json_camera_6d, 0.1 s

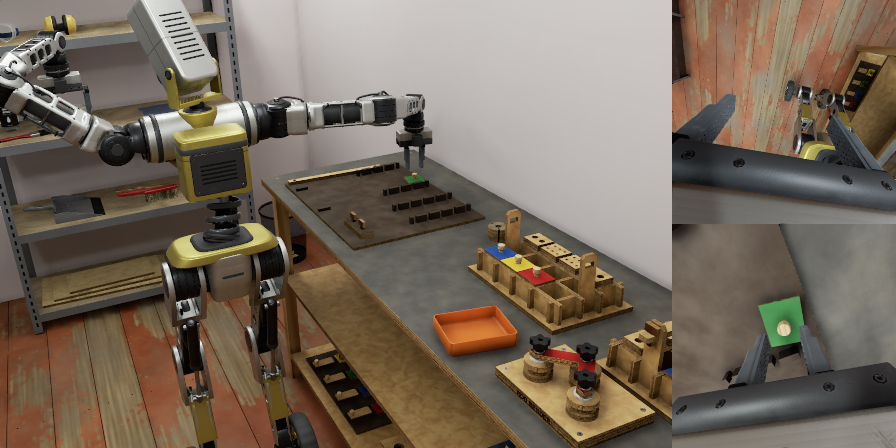R 262 -198 2353, 5 91 41, 98 -12 16, 36. L -763 -304 1998, 6 91 41, 92 -21 34, 110. Base. Camera 1713, -6 -91 -41
{"right": {"position": [0.262, -0.198, 2.353], "rotation": [-0.194, -0.390, 0.900, 0.980, -0.125, 0.157], "gripper": 0.036}, "left": {"position": [-0.763, -0.304, 1.998], "rotation": [-0.397, -0.354, 0.847, 0.916, -0.209, 0.342], "gripper": 0.110}, "base": [0.000, 0.000, 0.000]}

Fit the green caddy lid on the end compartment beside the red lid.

{"right": {"position": [0.263, -0.196, 2.355], "rotation": [-0.194, -0.394, 0.898, 0.980, -0.126, 0.156], "gripper": 0.036}, "left": {"position": [-0.763, -0.304, 1.997], "rotation": [-0.397, -0.355, 0.847, 0.916, -0.208, 0.342], "gripper": 0.110}, "base": [0.000, 0.000, 0.000]}
